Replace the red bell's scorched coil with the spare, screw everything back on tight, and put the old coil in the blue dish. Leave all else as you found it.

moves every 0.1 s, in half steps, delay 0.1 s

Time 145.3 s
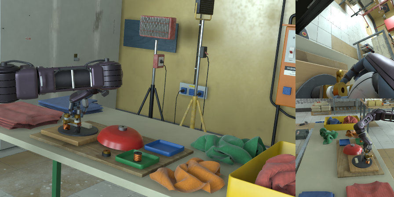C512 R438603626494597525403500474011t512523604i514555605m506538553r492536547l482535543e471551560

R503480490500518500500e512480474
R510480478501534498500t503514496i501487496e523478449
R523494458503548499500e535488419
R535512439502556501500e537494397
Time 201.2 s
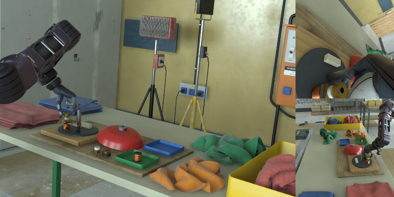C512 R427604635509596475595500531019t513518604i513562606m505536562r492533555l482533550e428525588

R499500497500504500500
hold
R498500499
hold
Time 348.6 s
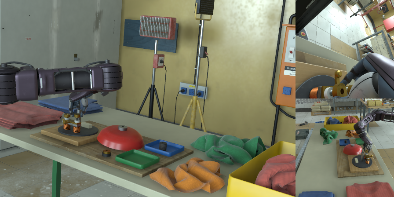C512 R438602626493597525403499475011t513522605i513553606m506538553r491535547l482535543e471552560

R497508501
hold
hold
hold
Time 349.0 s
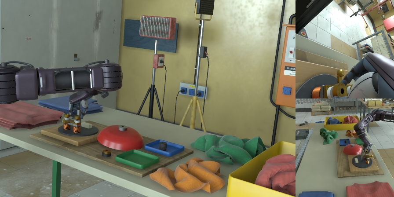C512 R438604626493596525403499475011t513522605i513553606m506538553r491535547l482535543e471552560

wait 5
R500498500501512498500
R500496500499530497500
R500498500499566497500
R497498501500598500500e524464438
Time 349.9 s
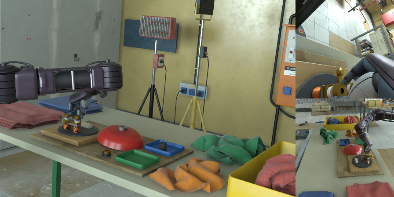C512 R438604626498597525401501489011t513522604i513554606m506538553r491535547l482535543e473551555

R496498500502600501500i503482494r500501500
R497498501502586501500
R496498503500578500500e484416491
R497498501500570500500
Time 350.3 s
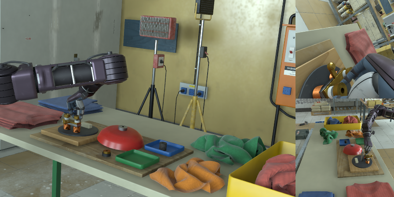C512 R438604627513597522412501547010t513523604i512554606m506538553r491536547l482535543e475543548

R498498499502560501500e470426513
R496498498500554500500e490478506
R496498500500554500500e509522500
R497500501501562498500e515550506
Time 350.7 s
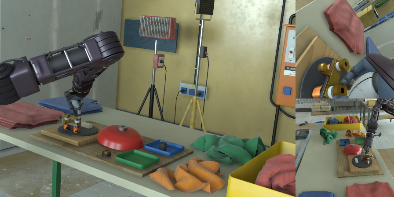C512 R438604627521597513444501583010t512523604i512554606m506538553r491536547l482535543e471531550

R499498502501586498500
R498498504501610498500
R497498505501622498500e452496585
R498500504501624498500e418450597
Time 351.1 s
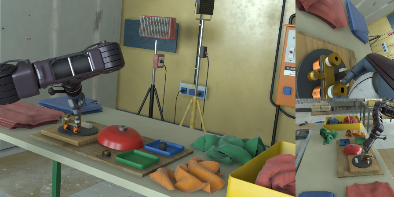C512 R438604627525597500495501600010t513523604i512555606m506538553r491536547l482535543e470537556

R498500504501626498500e384418601
R501498503499624497500e369422591
R502498501499626497500e374448578
R502498501499616497500e397478560
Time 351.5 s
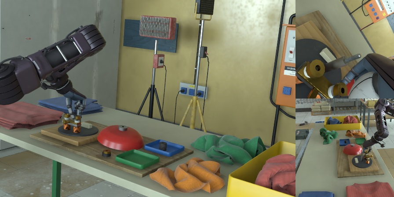C512 R438604627517597481573501568010t513523604i512554606m506538553r491536547l482535543e450524575

R498496499501570498500
hold
R496498498500504500500
hold
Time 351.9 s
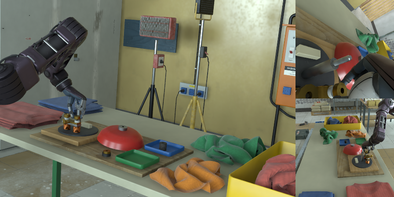C512 R438604627505597475598500520010t513523604i512554606m506538553r491536547l482535543e437522583

hold
R496498500498492499500t501510497i502487496
R496498500498480499500t500503499i500496499
R494498499500446500500t500499500i500501500e514478478
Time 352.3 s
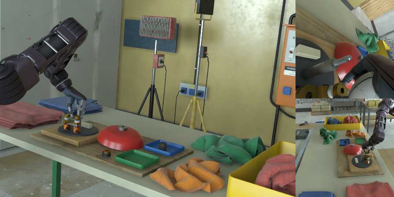C512 R438604627506597475598500521011t513523604i512554606m506538553r491536547l482535543e437522583

R495500497500412500500t500497500i500503500e541478461
R494500494499394502500t500495500i500506499e575498445
R496500495499390502500t499493500i500507499m500500502r500500503l500499501e595518433
R496500495501392503500t499496500m500498506r500498505l500498504e608542422
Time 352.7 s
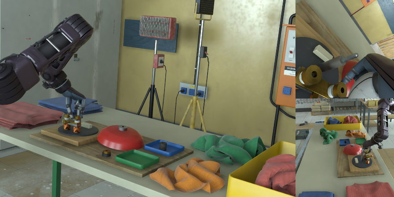C512 R438604627518596480573500569016t513520604i512558606m506538553r491536547l482535543e445519576

R496498495502392501500t499500500i500501500m500498507r500499503l500499503e605552416
R498498495500390500500t500502500m500499506r500498504l500500504e590552412
R500500496500394500500m500501504r500499504l501500503e566540420
R499500497500408500500i500499500r500499503l501499503e542526439
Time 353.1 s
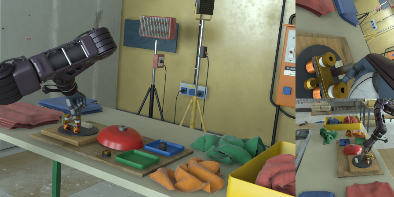C512 R438604627526597498503501600019t512517604i512562606m506536560r491535552l481534546e465528559

R499500497502422501500r500500502l501499502
R499500497499432502500m500500501
R501498498500438500500l500500501e499486490
R502496501503446499500
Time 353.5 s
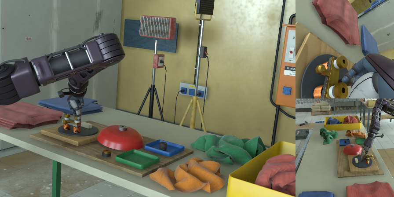C512 R438604626522597513446501584019t513518604i512562606m506537562r492534555l482533549e470529551

R502500501500448500500
R501500498500446500500
R499500497500432500500
R499500497500412500500
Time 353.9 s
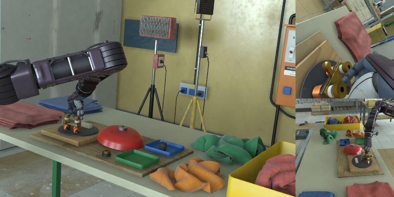C512 R438604627515597521419501558019t513518604i512562606m506536562r491534555l482533550e474538548

R501500498500398500500e491560545
R500500500500392500500
R499498502500414500500
R498500499500454500500
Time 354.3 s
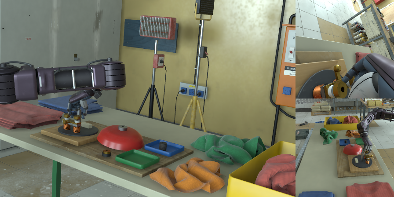C512 R438603627496597525401500486019t513518604i512562606m506536562r491534555l482533550e471552559

hold
hold
R498498499500500500500
hold
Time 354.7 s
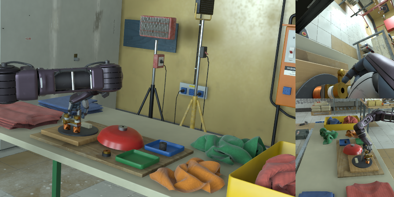C512 R438604626493597525403500474019t513518604i512562606m506536562r491534555l482533550e471553560

hold
R496500500501502498500t500505500i500494500
R496500500499504497500
R497500501499508497500t500505500i500494500
